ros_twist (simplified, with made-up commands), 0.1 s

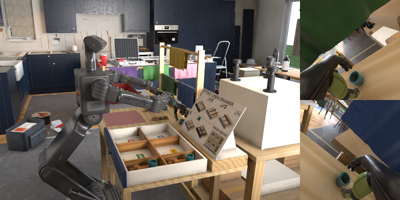R 655 -24 51, 18 0 -98, 98 0 18, 57, tips 15 11 125, 24 83 126, 7 84 126, -10 40 66, -22 39 60. L 674 321 51, 17 0 -98, -98 0 -17, 58, tips 15 -11 124, 23 -83 125, 6 -84 125, -10 -40 66, -21 -39 59. Base. Camera -242 -1624 717, 36 89 -28, 93 -37 0

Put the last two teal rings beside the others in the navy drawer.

right_twist: {linear: {x: 0.010, y: -0.005, z: -0.032}, angular: {x: -0.06, y: 0.24, z: 0.00}}
right_gripper: {position: 0.058}
right_thumb: {thumb_x: 0.000, thumb_y: 0.000, thumb_z: 0.000}
right_index: {index_x: 0.000, index_y: 0.000, index_z: 0.000}
right_middle: {middle_x: 0.000, middle_y: 0.000, middle_z: 0.000}
right_ring: {ring_x: 0.000, ring_y: 0.000, ring_z: 0.000}
right_little: {little_x: 0.000, little_y: 0.000, little_z: 0.000}
left_twist: {linear: {x: 0.009, y: -0.001, z: -0.029}, angular: {x: 0.06, y: 0.27, z: 0.09}}
left_gripper: {position: 0.058}
left_thumb: {thumb_x: 0.000, thumb_y: 0.000, thumb_z: 0.000}
left_index: {index_x: 0.000, index_y: 0.000, index_z: 0.000}
left_middle: {middle_x: 0.000, middle_y: 0.000, middle_z: 0.000}
left_ring: {ring_x: 0.000, ring_y: 0.000, ring_z: 0.000}
left_little: {little_x: 0.000, little_y: 0.000, little_z: 0.000}
cmd_vel: {linear: {x: 0.000, y: 0.000}, angular: {z: 0.00}}
